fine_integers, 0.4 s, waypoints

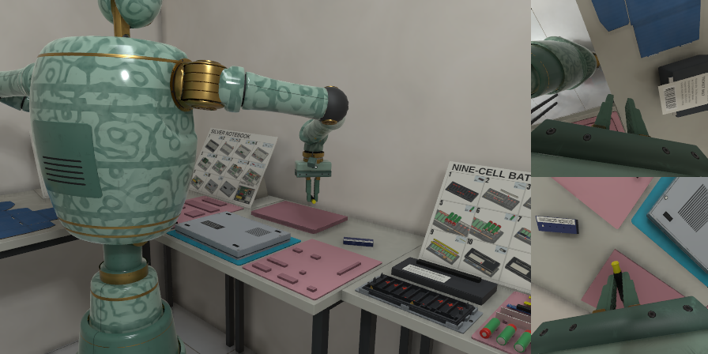R 484 -360 116, 0 -1 -100, -50 86 -1, 12. L 265 380 130, 0 0 -100, 77 64 0, 22. Base. Camera -853 -819 506, 88 41 -22, 43 -90 1
48424,-35976,11569,8201,-30294,183,1182,26543,37954,13014,13250,28473,36,2223,0,0,0

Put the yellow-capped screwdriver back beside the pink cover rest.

49838,-41925,7330,-1427,-31420,64,25,26552,37953,12994,13254,28482,28,2223,-4,-1,0
